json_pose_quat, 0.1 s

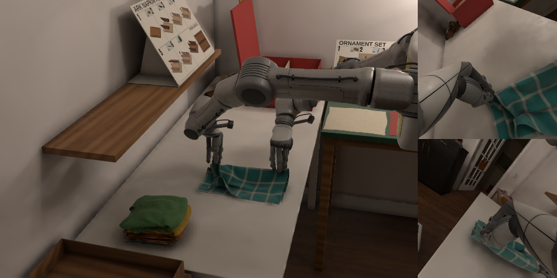R 476 -9 68, -2 27 -96, -7 96 27, 0, tips 17 39 135, 25 51 135, 9 55 137, -11 51 131. L 709 16 68, -4 18 -98, -19 96 18, 0, tips 18 -45 134, 25 -55 135, 8 -54 137, -11 -51 132. Base. Camera 125 1362 888, 37 -82 -45, -92 -39 -4
{"right": {"position": [0.476, -0.009, 0.068], "rotation": [0.004, 0.034, -0.990, -0.137], "gripper": 0.000, "thumb": [0.017, 0.039, 0.135], "index": [0.025, 0.051, 0.135], "middle": [0.009, 0.055, 0.137], "ring": [-0.011, 0.051, 0.131]}, "left": {"position": [0.709, 0.016, 0.068], "rotation": [0.012, 0.097, -0.991, -0.091], "gripper": 0.000, "thumb": [0.018, -0.045, 0.134], "index": [0.025, -0.055, 0.135], "middle": [0.008, -0.054, 0.137], "ring": [-0.011, -0.051, 0.132]}, "base": [0.000, 0.000, 0.000]}

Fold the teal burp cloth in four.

{"right": {"position": [0.478, -0.032, 0.053], "rotation": [0.008, 0.034, -0.986, -0.161], "thumb": [0.023, 0.083, 0.112], "index": [0.018, 0.029, 0.123], "middle": [0.005, 0.040, 0.128]}, "left": {"position": [0.711, -0.007, 0.054], "rotation": [0.012, 0.101, -0.989, -0.111], "thumb": [0.023, -0.085, 0.111], "index": [0.020, -0.033, 0.124], "middle": [0.005, -0.038, 0.128], "ring": [-0.011, -0.052, 0.132]}}
